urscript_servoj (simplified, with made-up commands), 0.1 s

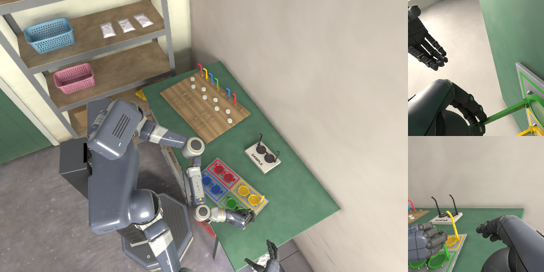R joints 70 63 -54 43 118 -97 -38, 480 -424 129, -10 80 -59, 91 31 27, 96, tips 15 -12 123, 21 106 124, 4 106 125, -13 107 122, -28 104 102. L joints -33 68 -90 59 -10 -75 18, 514 -253 99, 90 35 -27, -37 93 0, 0, tips 15 -40 123, 24 -53 125, 6 -53 124, -10 -43 56, -22 -41 51. Torso joints 577. Base. Camera 214 -544 1274, 14 53 -83, 97 -26 0
right: servoj([1.2267, 1.0990, -0.9425, 0.7462, 2.0635, -1.6986, -0.6585])
right: rq_move(0)
right: set_thumb([0.015, -0.012, 0.123])
right: set_index([0.021, 0.106, 0.124])
right: set_middle([0.004, 0.106, 0.125])
right: set_ring([-0.013, 0.107, 0.122])
right: set_little([-0.028, 0.104, 0.102])
left: servoj([-0.5681, 1.1792, -1.5680, 1.0237, -0.1700, -1.3026, 0.3197])
left: rq_move(255)
left: set_thumb([0.015, -0.040, 0.123])
left: set_index([0.024, -0.053, 0.125])
left: set_middle([0.006, -0.053, 0.124])
left: set_ring([-0.010, -0.043, 0.056])
left: set_little([-0.022, -0.041, 0.051])
set_torso([0.577])
set_base([0.000, 0.000, 0.0000])

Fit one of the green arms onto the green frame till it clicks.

right: servoj([1.2300, 1.0984, -0.9423, 0.7528, 2.0637, -1.6982, -0.6550])
left: servoj([-0.5610, 1.1840, -1.5627, 1.0413, -0.1609, -1.3133, 0.3062])
left: set_thumb([0.023, -0.083, 0.095])
left: set_index([0.017, -0.029, 0.112])
left: set_middle([0.004, -0.032, 0.111])
left: set_little([-0.021, -0.042, 0.051])
set_base([0.000, 0.000, -0.0001])
